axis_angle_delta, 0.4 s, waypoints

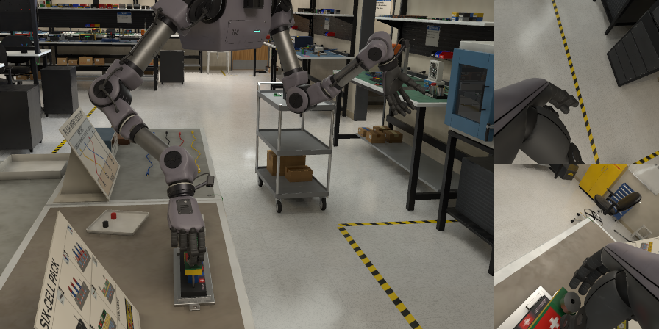R 306 -540 112, -1 -1 -100, 80 -60 -1, 36, tips 14 21 125, 23 72 125, 5 72 125, -11 40 66, -27 38 59. L 526 349 388, 81 -4 -59, 45 -61 66, 96, tips 15 12 123, 26 -105 124, 5 -106 125, -16 -106 122, -40 -102 103. Base. Camera 1031 -1406 672, -53 80 -29, 83 56 2

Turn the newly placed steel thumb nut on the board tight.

right position: 0.1 -0.1 0.1; rotation: 0.01 -0.01 1.00 35.8; gripper: 3.6; thumb: 0.0 0.0 0.0; index: 0.0 0.0 0.0; middle: 0.0 0.0 0.0; ring: 0.0 0.0 0.0; little: 0.0 0.0 0.0
left position: 0.0 0.0 0.0; rotation: 0.61 -0.57 0.54 0.1; thumb: 0.0 0.0 0.0
base: 0.0 0.0 0.0
